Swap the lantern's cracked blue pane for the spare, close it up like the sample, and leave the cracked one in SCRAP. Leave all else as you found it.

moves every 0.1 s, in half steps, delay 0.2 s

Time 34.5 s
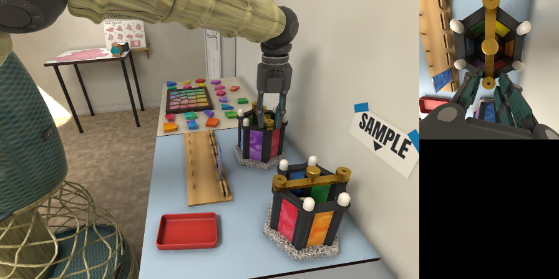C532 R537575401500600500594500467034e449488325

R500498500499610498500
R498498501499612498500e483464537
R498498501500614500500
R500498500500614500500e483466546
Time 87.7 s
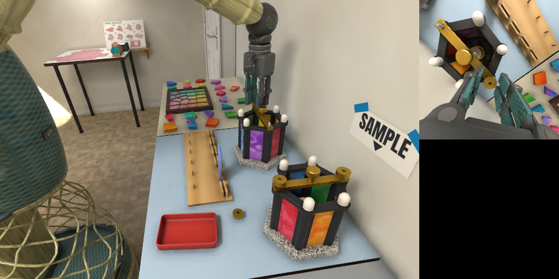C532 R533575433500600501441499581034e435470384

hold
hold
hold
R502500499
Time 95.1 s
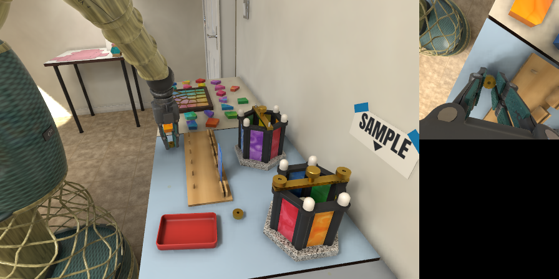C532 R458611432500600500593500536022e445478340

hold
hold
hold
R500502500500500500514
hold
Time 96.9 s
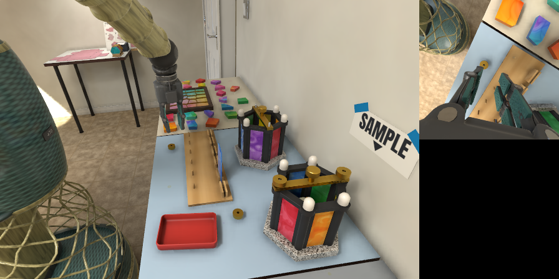C532 R470585430501600500595499532036e439472329

R614448478498510501500e509516490
R619452478500508500500e514518496
R619452478500508500500e517518504
R621454478499510498500e520518511
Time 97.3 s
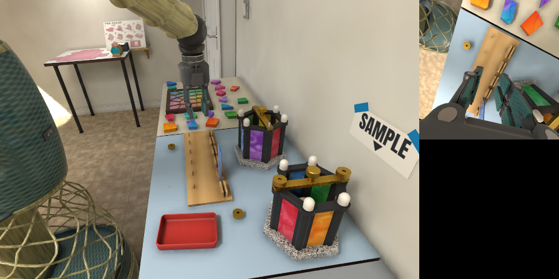C532 R491575426500600500597500526036e441476325

R620456480499510498500e520520518
R610460482499510498500e520520522
R599466483499510498500e519520525
R581476486499508498500e519518525
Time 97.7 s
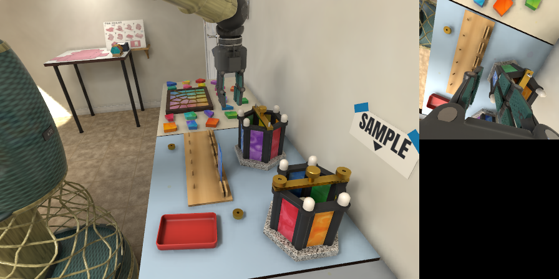C532 R517565421499600500598501519036e445480329

R563490491e517518521
R551504492498502496500e516518517
R541514494498502496500
R524520496499502498500
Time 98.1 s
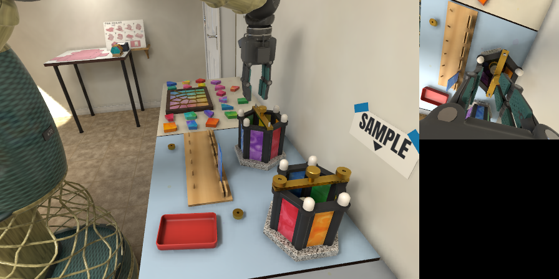C532 R532562418499600500599501515036e449485333

R509520501
R501514502
hold
hold
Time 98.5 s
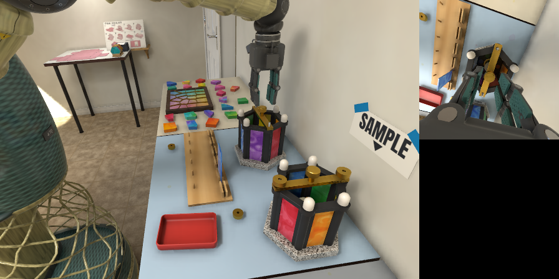C532 R535566418500600500599500514036e451487335

hold
hold
R500514500
R500526500
R500532500500502500500
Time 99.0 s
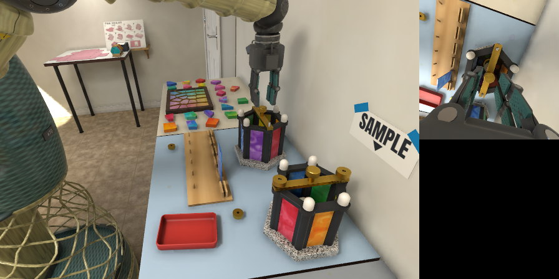C532 R535567418500600500599500514036e451487335

R500528500
R500516500
hold
hold
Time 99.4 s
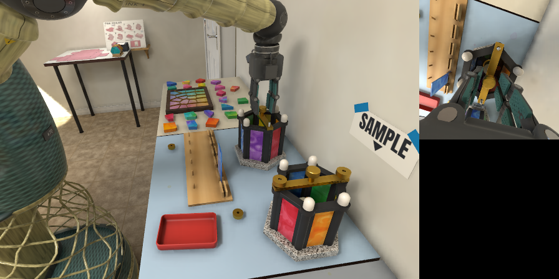C532 R535573418500600500599500513036e452489335

R498498501500500500476
hold
hold
hold
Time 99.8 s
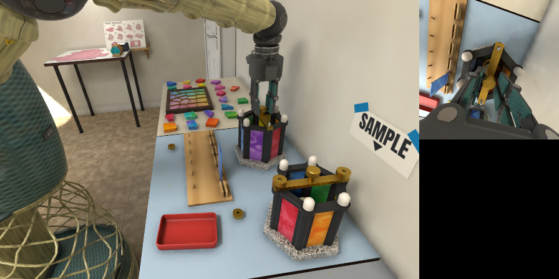C532 R535573418500600500599500513024e452489335

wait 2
R500488500
R500474500
R500456500502498499500e493490494
R498444494502494499500e491488489
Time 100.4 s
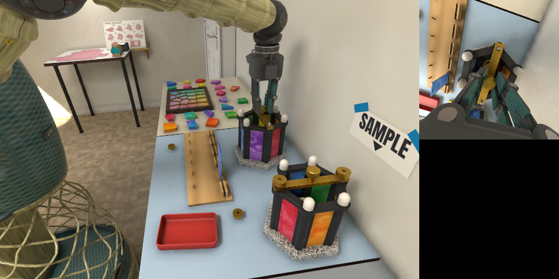C532 R535570417500600500599500513023e452488335

R492442464500484500500e484484466
R485448433500472500500
R481462402501458502500
R478484386501448502500e471508395
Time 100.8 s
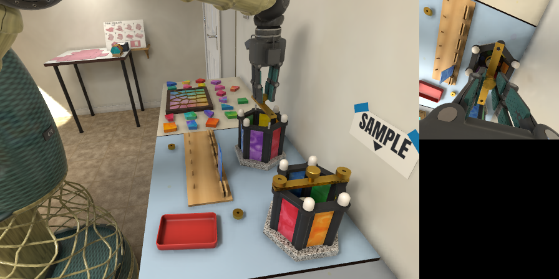C532 R533558407501600500596499529023e448485327

R478524390498446501500e477526393
R480558404498448501500
R487590438499456503500
R495612472501464502500e518554466
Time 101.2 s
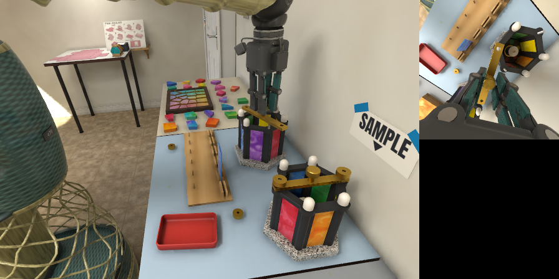C532 R529565385501600500577499564023e443489305

R498626494500468500500e525556483
R498622501500472500500e527556493
R497608499500476500500e524550496
R498590501500480500500e521542498
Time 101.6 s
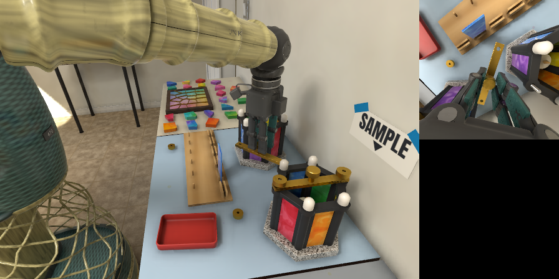C532 R528589383500600500562500578023e448501300

R499566503500488500500e515530500
R499544503499494498500e509520501
R498526501
R498514501500500500500
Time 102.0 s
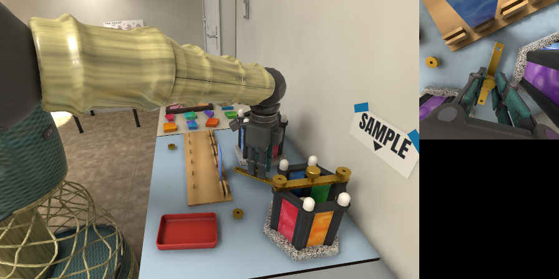C532 R529605383500600500554500584023e451509300

R500506500
hold
hold
R500500500
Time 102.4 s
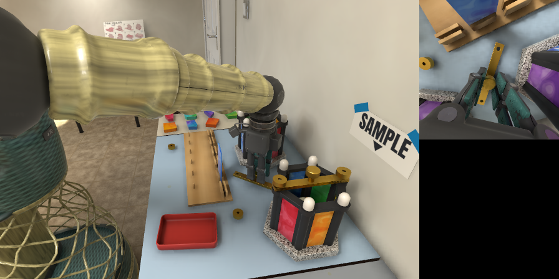C532 R528608383500600500554500584023e452510300

R500502500
hold
hold
R500500500
R500500500500500500513
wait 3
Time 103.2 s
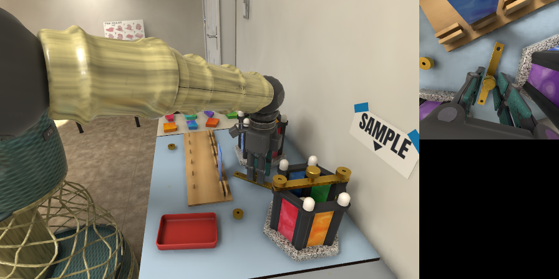C532 R529608383500600500553500584036e452510300

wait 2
R499480503
R499458503
R498436501500504500500
R498426501500508500500e483470496
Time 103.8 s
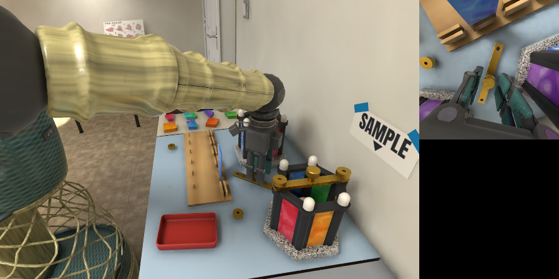C532 R529604383500600500553500584036e451507300

R500420504500510500500e484470498
R498416512500512500500e485466506
R493410529500516500500e487458521
R487408547498518501500e490454532
